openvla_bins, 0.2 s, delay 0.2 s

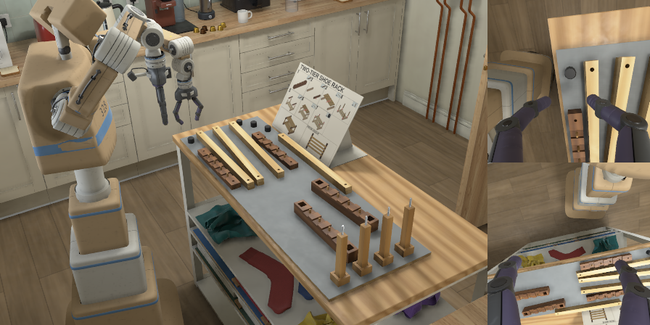R -251 -163 1706, 5 85 53, -23 -51 83, 126, tips 0 -74 146, 0 74 147. L -223 -176 2250, 5 85 53, 91 -26 33, 49, tips 0 33 146, 0 -32 147. Base. Camera 1161, -5 -85 -53

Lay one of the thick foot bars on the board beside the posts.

126 126 130 127 128 128 255 128 128 128 128 128 128 127 127 130 128 128 128 101 128 128 128 128 128 128 132 122 125
